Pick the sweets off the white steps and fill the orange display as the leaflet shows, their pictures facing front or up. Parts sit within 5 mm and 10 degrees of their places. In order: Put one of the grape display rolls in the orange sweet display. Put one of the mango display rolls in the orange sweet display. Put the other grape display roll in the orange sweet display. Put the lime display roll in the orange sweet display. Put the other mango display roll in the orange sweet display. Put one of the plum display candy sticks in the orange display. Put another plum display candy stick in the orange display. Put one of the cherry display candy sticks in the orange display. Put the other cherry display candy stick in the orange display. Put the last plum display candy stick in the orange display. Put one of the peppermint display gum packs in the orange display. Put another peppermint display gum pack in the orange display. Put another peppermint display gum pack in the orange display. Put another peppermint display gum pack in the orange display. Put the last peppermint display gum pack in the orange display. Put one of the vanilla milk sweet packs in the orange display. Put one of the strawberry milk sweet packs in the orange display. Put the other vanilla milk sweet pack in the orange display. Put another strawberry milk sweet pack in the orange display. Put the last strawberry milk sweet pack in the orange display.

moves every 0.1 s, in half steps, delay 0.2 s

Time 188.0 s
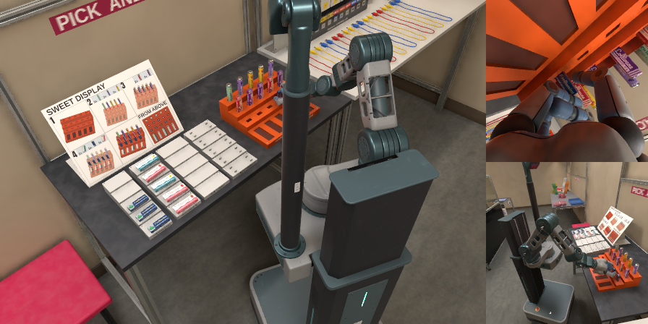C545 R525736578441555559458416535000t500523627i525500658m500482594r477500658e580645499

R495476448487510501500
R459484434478514502500
R430490427471518502500e461466437
R418494424469520503500
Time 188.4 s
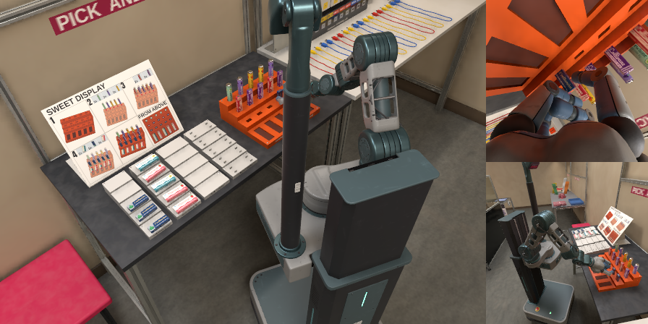C545 R527732572443557559460418540000t500523627i525500658m500482594r478500658e581640493

R416494424469522503500
R414498425467522502500
R414498425467522502500
R414496423467522502500
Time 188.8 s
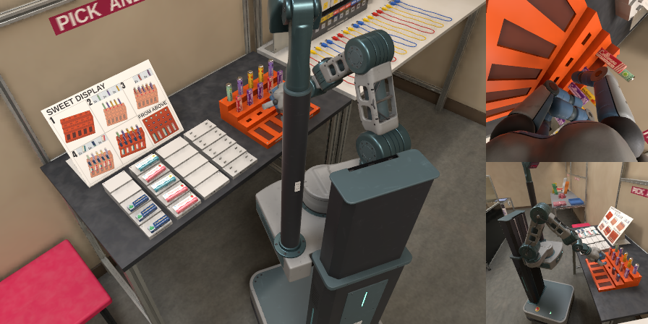C545 R511731557449568553468428561000t500523627i525500658m500482594r478500658e573634482

R416496425469520503500
R416496425469520503500
R416496425467520502500
R414498425467522502500
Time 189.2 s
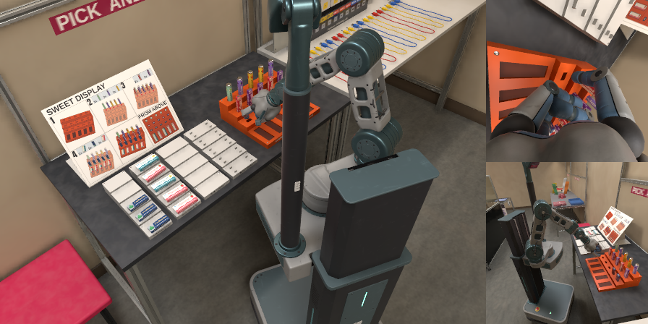C545 R494731541455578544480444580000t500523627i525500658m500482594r478500658e566633478

R416498425469522503500
R416498425469520503500e450504523
R416498425469520503500
R415498427467520502500
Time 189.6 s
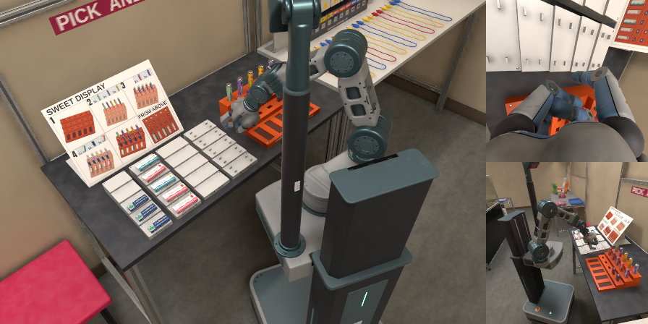C545 R477730525460586531495464593000t500523627i525500658m500482594r478500658e557633480

R416496424469520503500
R418496424469520503500
R417500426469520503500
R417498428468520504500
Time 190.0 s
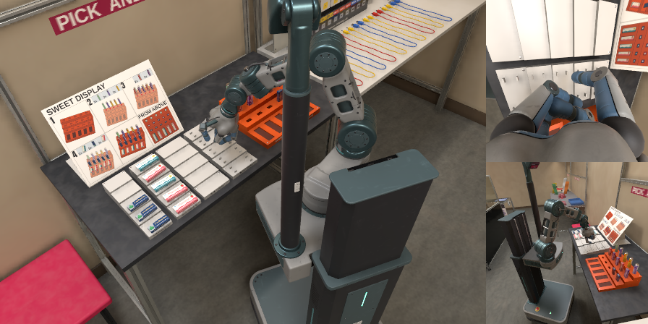C545 R460730509462591517509485598000t500523627i525500658m500482594r478500658e546635484

R416498425468520504500
R417498426468520504500
R417498426469520503500
R417498426468520504500
